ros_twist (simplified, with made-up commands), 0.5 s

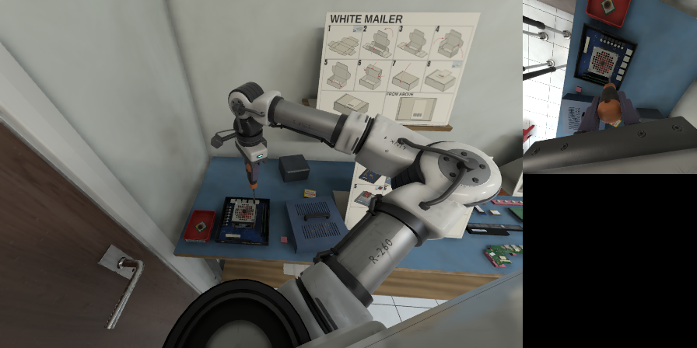R 629 -105 238, 0 -1 -100, 98 21 0, 31. Base. Head -16 45. Camera 248 -23 620, 68 -20 -71, -28 -96 0

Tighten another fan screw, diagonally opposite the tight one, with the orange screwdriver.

twist: {linear: {x: 0.005, y: -0.002, z: 0.000}, angular: {x: -0.01, y: -0.01, z: -2.12}}
gripper: {position: 0.021}
cmd_vel: {linear: {x: 0.000, y: 0.000}, angular: {z: 0.000}}
head: {pan: 0.00, tilt: 0.00}
